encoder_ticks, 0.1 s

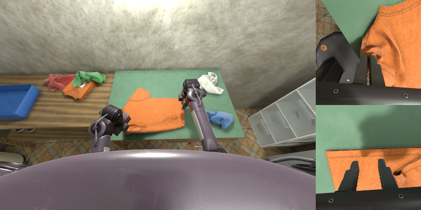R joints 12 -1 -8 83 6 -94 -86, 509 -170 56, 0 0 -100, -100 2 0, 32. L joints -21 -7 5 120 -35 -99 -95, 334 192 85, 0 0 -100, 85 -53 0, 4. Torso joints 807. Base. Head 0 60. Camera 121 0 741, 50 0 -87, 0 -100 0
2180,2034,1951,2991,2117,973,1067,32,1810,1963,2103,3408,1649,916,970,4,807,0,0,2048,2048,2731

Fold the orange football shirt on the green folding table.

2168,2035,1944,3006,2114,975,1065,36,1810,1963,2102,3408,1650,916,971,1,807,0,0,2048,2048,2731
